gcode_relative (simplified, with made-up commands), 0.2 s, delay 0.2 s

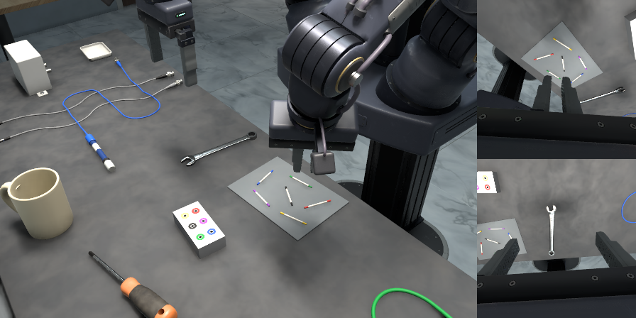R 512 -57 1004, 0 0 -100, 0 -100 0, 110. L 455 226 932, -20 -28 -94, 75 -66 4, 14. Camera 826 602 1358, -43 -65 -62, -81 59 -5

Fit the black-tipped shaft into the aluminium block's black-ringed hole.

T2 G91 G1 X2.4 Y-3.9 Z-19.2 A-1.0 B1.8 C4.6 S14.0
